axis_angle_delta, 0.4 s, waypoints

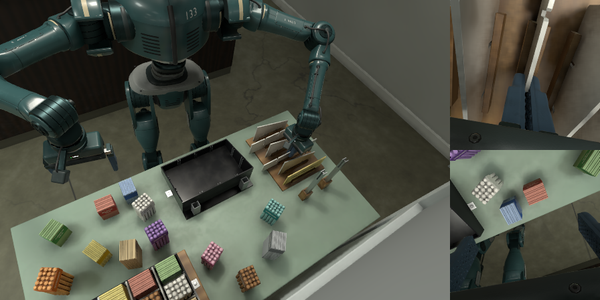R 467 -288 324, 0 0 -100, 0 -100 0, 110. L 413 396 46, 1 1 -100, -98 -22 -1, 3. Base. Camera 865 -137 957, -49 26 -83, 32 94 10

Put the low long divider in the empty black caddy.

left position: -0.2 -1.4 9.3; rotation: -0.28 -0.96 0.04 0.1; gripper: 0.0
base: 0.0 0.0 0.0
